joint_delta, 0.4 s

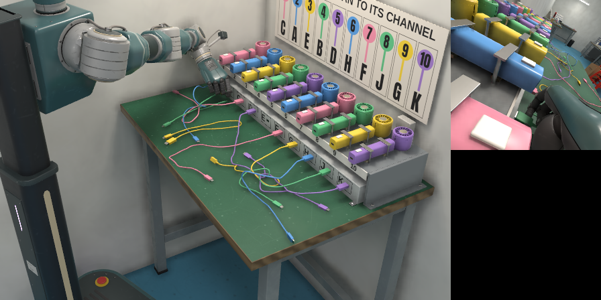R joints 72 -19 -107 12 -116 101 -31, 635 -25 24, 16 -16 -97, -37 -93 10, 2, tips 17 35 105, 18 60 107, 7 46 62, -10 43 55, -23 42 50. Torso joints 701. Base. Camera -626 -1095 892, 64 54 -55, 65 -76 0

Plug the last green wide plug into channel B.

R505507502504500491498498t504519490i504481488m500500500r500500500l500500500 B500500500
